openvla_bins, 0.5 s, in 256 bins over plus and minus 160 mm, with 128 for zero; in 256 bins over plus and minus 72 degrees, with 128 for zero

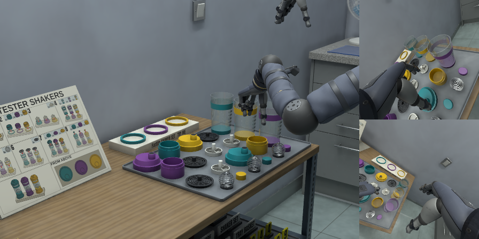R 382 -330 1921, 0 95 31, -74 -21 64, 96, tips 15 -12 123, 21 106 124, 4 106 125, -13 107 122, -28 104 102. L 252 -9 1896, 0 95 31, 39 28 -88, 92, tips 15 7 124, 23 -100 126, 6 -100 125, -10 -40 66, -21 -39 60. Base. Camera 738, 0 -95 -31

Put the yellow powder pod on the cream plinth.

128 128 128 128 128 128 255 128 128 128 128 128 128 128 128 128 128 128 128 128 128 128 142 157 184 128 136 131 246 128 128 128 128 128 128 128 128 128 128 128 128 128 128 128 128 128 128
